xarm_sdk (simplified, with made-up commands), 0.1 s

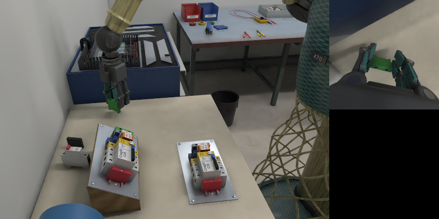R 797 -276 56, 0 1 -100, -62 79 1, 50. Base. Camera 858 577 553, -23 -80 -55, -96 29 -2
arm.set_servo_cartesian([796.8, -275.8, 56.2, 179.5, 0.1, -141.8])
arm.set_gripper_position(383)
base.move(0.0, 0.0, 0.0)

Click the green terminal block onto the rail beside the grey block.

arm.set_servo_cartesian([764.9, -228.5, 63.9, 179.8, -0.3, -135.3])
arm.set_gripper_position(301)
base.move(0.1, 0.0, 0.0)
